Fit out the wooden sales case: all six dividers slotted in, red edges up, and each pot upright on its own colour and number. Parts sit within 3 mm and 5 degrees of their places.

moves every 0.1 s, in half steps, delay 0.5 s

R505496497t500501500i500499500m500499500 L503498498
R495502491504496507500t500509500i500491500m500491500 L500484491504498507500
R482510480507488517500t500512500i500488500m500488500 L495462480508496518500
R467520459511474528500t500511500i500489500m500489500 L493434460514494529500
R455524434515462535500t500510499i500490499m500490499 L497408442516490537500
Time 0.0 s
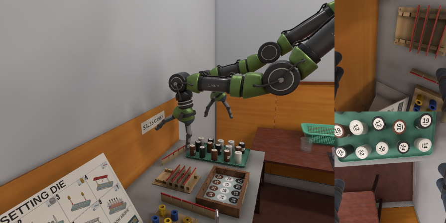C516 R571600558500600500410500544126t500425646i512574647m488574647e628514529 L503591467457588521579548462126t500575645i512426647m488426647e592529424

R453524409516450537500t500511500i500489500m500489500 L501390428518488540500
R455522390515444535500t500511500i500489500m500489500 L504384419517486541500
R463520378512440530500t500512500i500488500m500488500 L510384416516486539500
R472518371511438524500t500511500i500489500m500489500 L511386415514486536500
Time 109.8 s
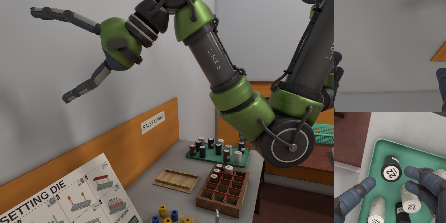C516 R600629538500600500492500400039t500471645i512528647m488528647e641553448 L454503352401513497513599500126t500575645i512426647m488426647e557548355

R502542499503500501500t500503500i500495500m500495500
R502532499t500504500
R502522499t500504500i500495500m500495500
Rt500504501i500495500m500495500
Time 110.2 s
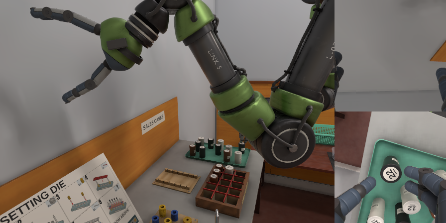C516 R600631538500600500492500400039t500471645i512528647m488528647e641553448 L454503352401513497513599500126t500575645i512426647m488426647e557548355

Rt500501501
Rt500505499i500496499m500496499
Rt500511496i500492497m500492497
Rt500516494i500489496m500489496
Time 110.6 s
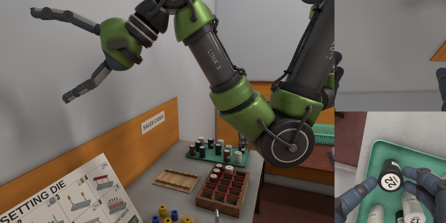C516 R600637538500600501492501400032t500474645i512523647m488523647e640553449 L454503352401513497513599500126t500575645i512426647m488426647e557548355

Ri500489496m500489496
R503488501t500516494i500487496m500487496
R503470501t500515495
R502438499
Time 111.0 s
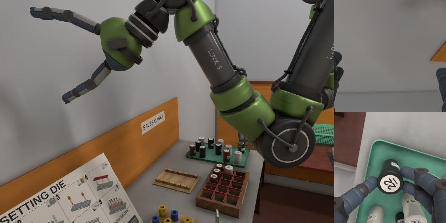C516 R600637537500600501492501400029t500476646i512522647m488521647e640553449 L454503352401513497513599500126t500575645i512426647m488426647e557548355

R500404496
R492392474
R482402439
R470430407
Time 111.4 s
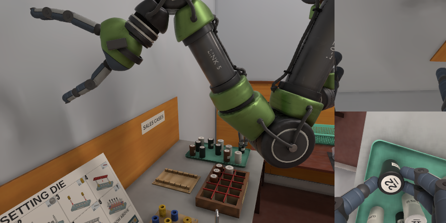C516 R600636538500600501492501400027t500477645i512521646m488521646e640553449 L454503352401513497513599500126t500575645i512426647m488426647e557548355

R463460383
R459482371
R456494366
R456498366
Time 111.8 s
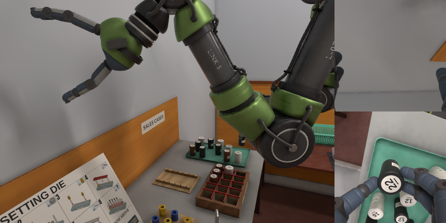C516 R599621535500600501492501400027t500477645i512521646m488521646e643553444 L454503352401513497513599500126t500575645i512426647m488426647e557548355

R456500366
R456502366499500498500
R453502365
R453502365
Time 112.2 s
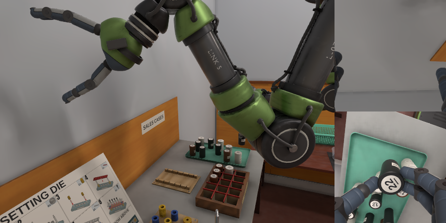C516 R592616515500600502492502400027t500477645i512521646m488521646e654551439 L454503352401513497513599500126t500575645i512426647m488426647e557548355

R455504364
R459510376
R465518393
R474520423
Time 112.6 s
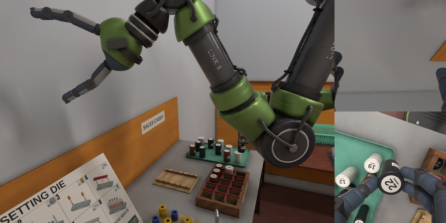C516 R585616494501600502492502400027t500477645i512521646m488521646e663549445 L454503352401513497513599500126t500575645i512426647m488426647e557548355

R486516455
R495508480
hold
hold
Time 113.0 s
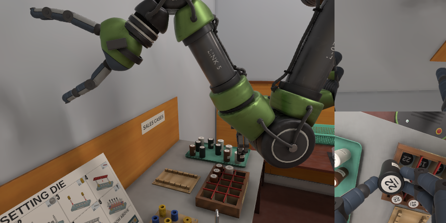C516 R578617474501600502492502400027t500477645i512521646m488521646e662550455 L454503352401513497513599500126t500575645i512426647m488426647e557548355

hold
R503530501497500502500
R503560501494500501500
R503584501
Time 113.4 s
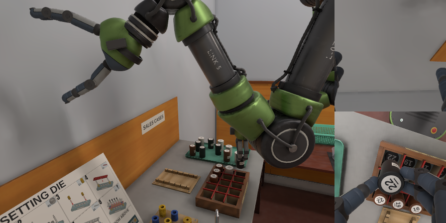C516 R576619468501600501492502400027t500477645i512521646m488521646e659551457 L454503352401513497513599500126t500575645i512426647m488426647e557548355

R503586501
R503570501
R503550501t500511496i500490497m500490497
R503528501t500504499i500497499m500497499
R503514501t500499500i500501500m500501500
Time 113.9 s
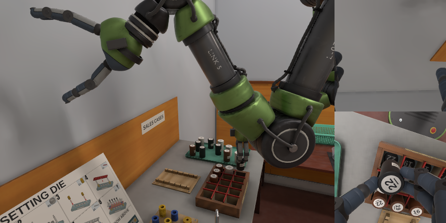C516 R576625468501600500492500400027t500477645i512521646m488521646e658551456 L454503352401513497513599500126t500575645i512426647m488426647e557548355

Rt500498500i500502500m500502500
Rt500497500i500503500m500503500
Rt500497500i500504500m500504500
Rt500497500i500503500
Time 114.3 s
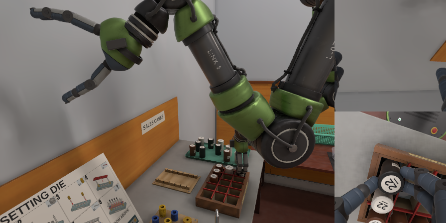C516 R576636468501600499492499400028t500477645i512522646m488521646e656552456 L454503352401513497513599500126t500575645i512426647m488426647e557548355

Rt500499500i500503500m500503500
Rt500499500
R502486499
R501462502m500501500
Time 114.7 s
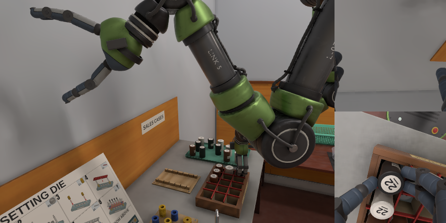C516 R576637468501600499492499400033t500474645i512524646m488524646e656552456 L454503352401513497513599500126t500575645i512426647m488426647e557548355

R505436518t500499501
R514420545
R523424577
R529442603
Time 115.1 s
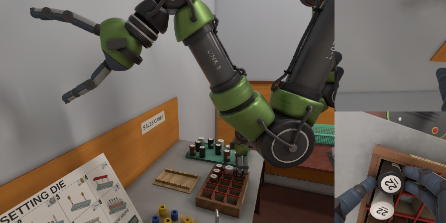C516 R576637468501600499492499400039t500472645i512528647m488527647e656552456 L454503352401513497513599500126t500575645i512426647m488426647e557548355

R534464621503502501500
R535482627
R536498632
R535514630
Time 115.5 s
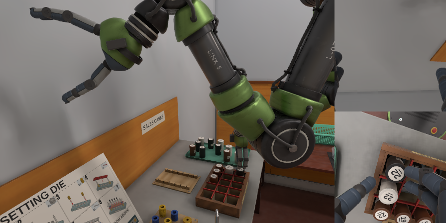C516 R577626474501600498492498400040t500471646i512528647m488528647e660551454 L454503352401513497513599500126t500575645i512426647m488426647e557548355

R531530616
R524546587
R517548555
R510534529503498501500
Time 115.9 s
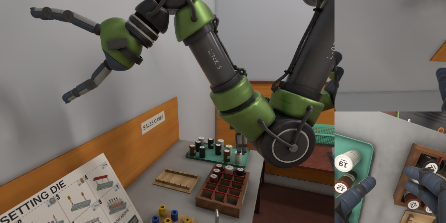C516 R582621493500600498491498400040t500471646i512528647m488528647e660550446 L454503352401513497513599500126t500575645i512426647m488426647e557548355

hold
R504504502503500501500
hold
hold
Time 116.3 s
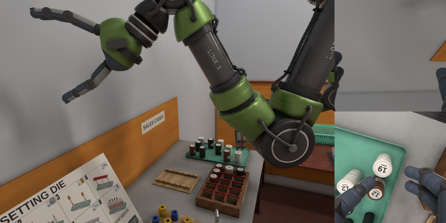C516 R586627509500600499491499400040t500471646i512528647m488528647e653551443 L454503352401513497513599500126t500575645i512426647m488426647e557548355

hold
R500516500
R500530500
R500542500
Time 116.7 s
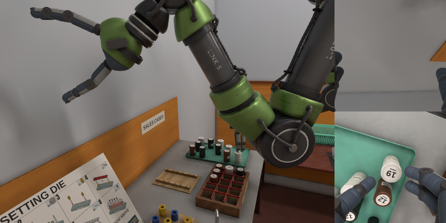C516 R587629510500600500491500400040t500471646i512528647m488528647e653552443 L454503352401513497513599500126t500575645i512426647m488426647e557548355

R502542499t500505500i500496500m500496500
R502534499t500506500i500495500m500495500
Rt500506500
R502510499t500505500i500495500m500495500
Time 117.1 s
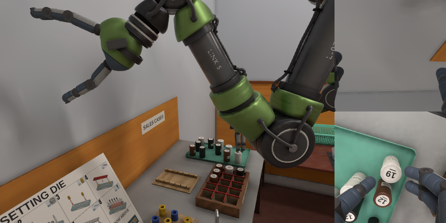C516 R587631510500600500491500400040t500471646i512528647m488528647e652552443 L454503352401513497513599500126t500575645i512426647m488426647e557548355

Rt500504498i500498499m500498499
Rt500510496i500493498m500493498
Rt500515494i500489497m500489497
Rt500515494i500488496m500488496
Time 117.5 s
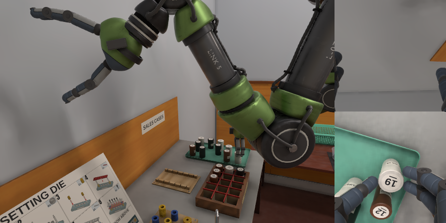C516 R587637510500600500491500400032t500476646i512524647m488524647e651552445 L454503352401513497513599500126t500575645i512426647m488426647e557548355

Rt500515495
R503490501i500488496
R503470501
R501436497500498500500
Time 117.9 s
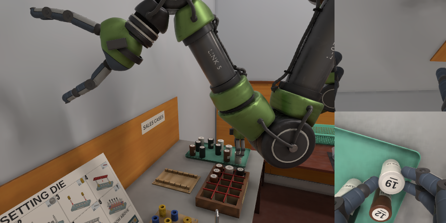C516 R587637510500600500491500400028t500478645i512523646m488523646e651552445 L454503352401513497513599500126t500575645i512426647m488426647e557548355

R497400495
R484390472500492500500
R467404438500484500500
R451434406500476500500
R439464385498470501500
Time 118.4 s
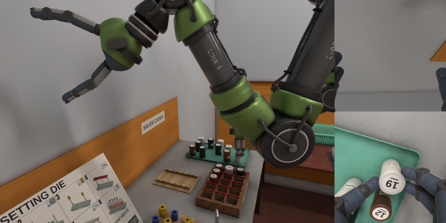C516 R587635510500600500491500400027t500479644i512523646m488523646e652552444 L454503352401513497513599500126t500575645i512426647m488426647e557548355

R433484375497468499500
R430496372497466499500
R429500370497466499500
R428504369497466499500
